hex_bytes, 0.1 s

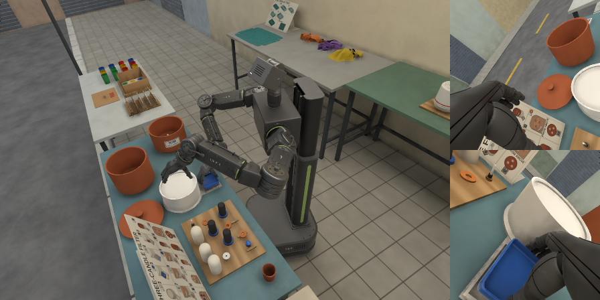R -210 1092 993, 2 100 0, -88 1 -47, 81, tips 13 -10 103, 18 90 104, 3 89 105, -11 88 102, -24 84 88. L -272 765 721, 0 100 0, 100 0 -5, 81, tips 13 10 103, 18 -89 104, 3 -90 105, -11 -90 102, -24 -88 86. Base. Camera 1858, -7 66 75, 99 11 0

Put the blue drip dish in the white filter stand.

7F980182181481A7FE1DB800800800800800800800800800800800800800800800800800800800800800000800800800800800800800800800800800800800800800800800800
